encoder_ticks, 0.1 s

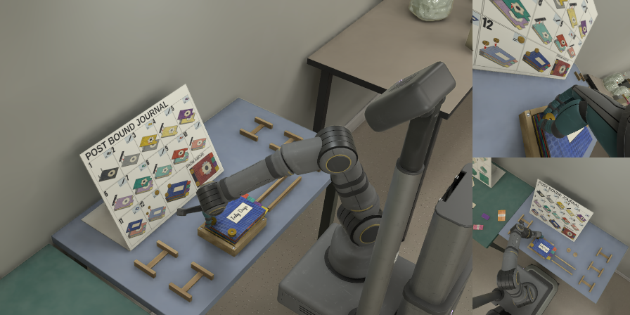R joints -54 17 -15 110 -37 64 114, 417 167 59, 0 -1 -100, 57 -82 0, 12, tips 14 27 104, 17 49 104, 3 54 105. Torso joints 458. Base. Camera -306 1083 1264, 44 -63 -64, -80 -60 4
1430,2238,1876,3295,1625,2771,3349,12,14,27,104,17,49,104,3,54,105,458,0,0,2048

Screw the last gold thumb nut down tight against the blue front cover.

1429,2240,1875,3293,1631,2781,3361,0,16,56,90,17,31,96,4,39,99,458,0,0,2048
